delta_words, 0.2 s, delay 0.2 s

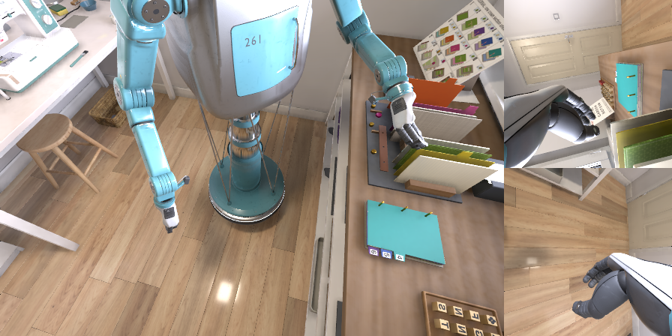R -321 845 331, -45 84 31, 28 46 -84, 40, tips 15 19 125, 21 74 125, 4 75 126. L 475 514 425, 68 54 -50, 49 16 86, 12, tips 15 -34 125, 21 -60 125, 4 -61 125. Base. Camera 1464, 0 84 55, 100 0 0

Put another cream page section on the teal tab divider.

R left 1 down 1 tipaway 0 open 1t500499500i500500501m500500500 L left 1 near 1 tipaway 0 open 1t500500500i500500500m500500500 B475551520
